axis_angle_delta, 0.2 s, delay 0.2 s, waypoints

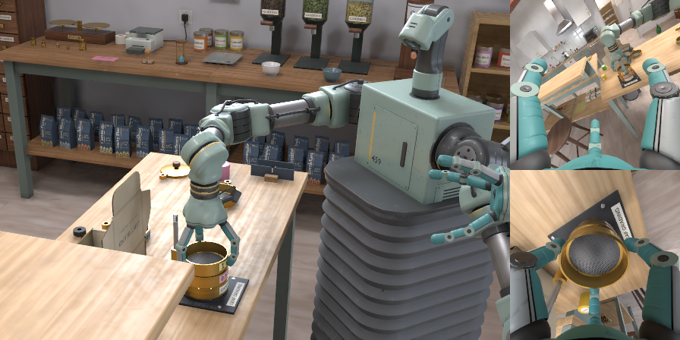R 568 -2 91, -1 0 -100, 17 99 0, 93, tips 0 -56 147, 48 27 147, -47 26 146. L 269 339 344, 80 -60 -7, -60 -80 -4, 142, tips 0 82 147, 71 -41 147, -71 -41 147. Base. Camera 1004 1058 801, -42 -81 -40, -90 44 4

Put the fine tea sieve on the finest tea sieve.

right position: 0.0 0.0 -0.2; rotation: 0.26 -0.91 -0.31 0.3; gripper: 7.8; thumb: 0.0 1.6 -0.1; index: -2.1 -1.1 -0.3; middle: 2.1 -1.2 -0.3
left position: 0.0 0.0 0.0; rotation: 0.65 -0.76 -0.02 0.1
base: 0.0 0.0 0.0
